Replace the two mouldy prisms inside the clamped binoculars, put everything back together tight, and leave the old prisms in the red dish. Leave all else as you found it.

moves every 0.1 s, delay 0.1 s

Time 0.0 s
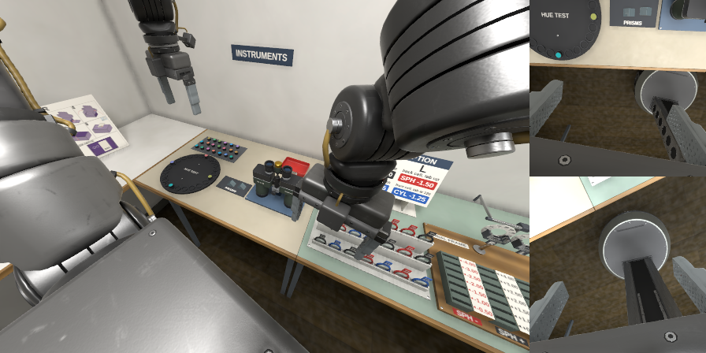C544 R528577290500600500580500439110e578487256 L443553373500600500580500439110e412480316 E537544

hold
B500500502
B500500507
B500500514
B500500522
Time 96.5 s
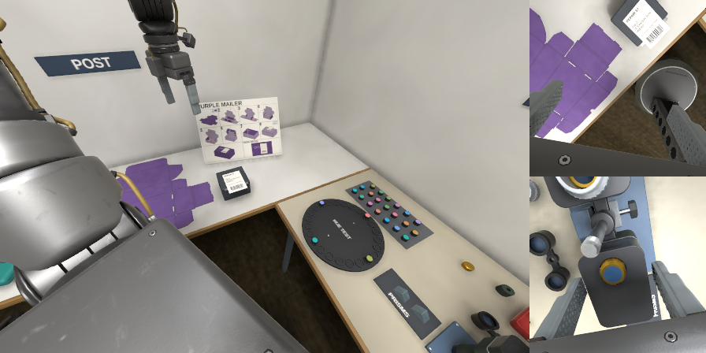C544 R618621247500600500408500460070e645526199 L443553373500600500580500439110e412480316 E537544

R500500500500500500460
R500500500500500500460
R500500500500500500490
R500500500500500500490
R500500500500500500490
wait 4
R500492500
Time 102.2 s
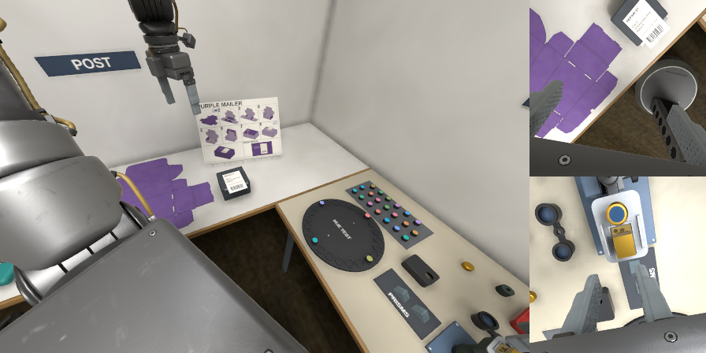C544 R617611254500600501408500460036e643520202 L443553373500600500580500439110e412480317 E537544

R499512487
R500515495499500500500
R500513499
R500509500
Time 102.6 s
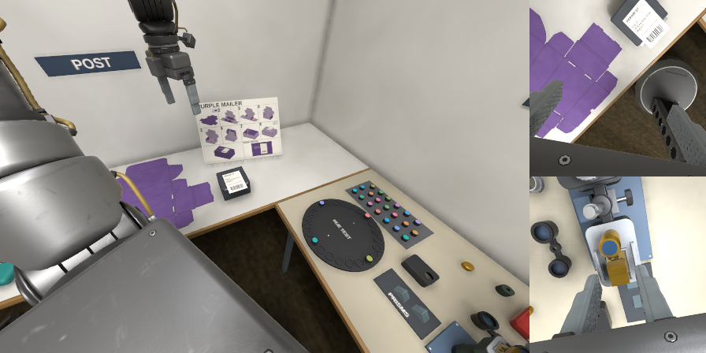C544 R617616250500600500408500460036e644523200 L443553373500600500580500439110e412480316 E537544

hold
hold
hold
R500500500500500500464
hold
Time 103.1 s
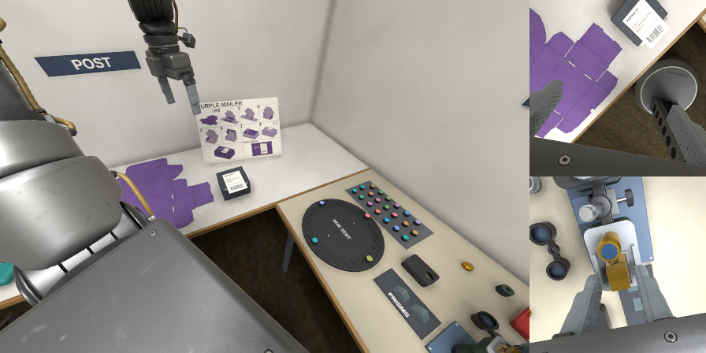C544 R617617250500600500408500460036e644524201 L443553373500600500580500439110e412480317 E537544

hold
hold
hold
hold
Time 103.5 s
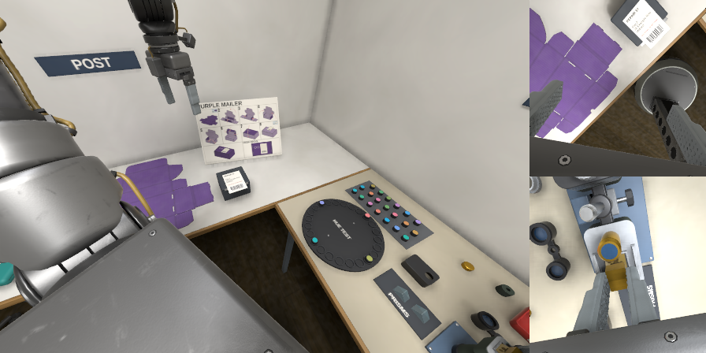C544 R617617250500600500408500460019e644524201 L443553373500600500580500439110e412480316 E537544

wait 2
R500491500e497491498
R501484501
R505484504
R511491507
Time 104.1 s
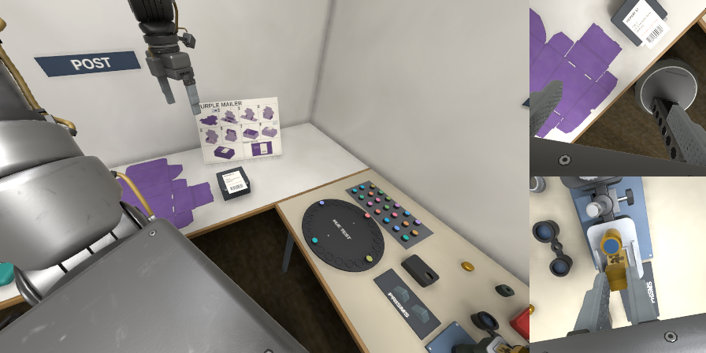C544 R618612251500600500408500460019e643520200 L443553373500600500580500439110e412480317 E537544

R522503513
R531514519
R537523522
R538527523
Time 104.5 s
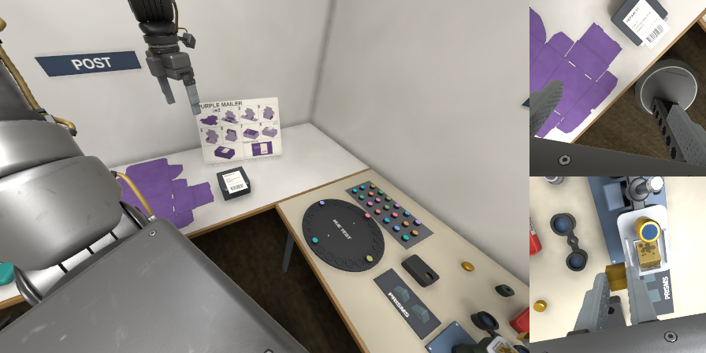C544 R629616258499600500408499460019e644524203 L443553373500600500580500439110e412480317 E537544

R537530523e503517520
R536531523e503522521
R536532522e503527521
R535534521e502528522
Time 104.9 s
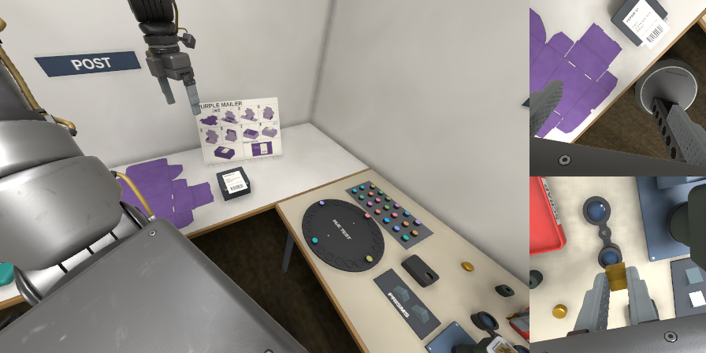C544 R644629267499600499408499460019e646533212 L443553373500600500580500439110e412480317 E537544

R534535520e500526523
R531534519e499530523
R524532515e499530518
R517528511
